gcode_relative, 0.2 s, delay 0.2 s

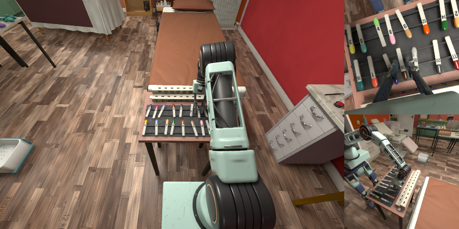R 556 -30 25, -36 1 -93, 1 100 1, 26. Base. Camera -6 135 713, 61 0 -80, 0 -100 0

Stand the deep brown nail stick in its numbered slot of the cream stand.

G91 G1 X0.0 Y0.0 Z0.0 A0.0 B0.0 C0.0 S6.3
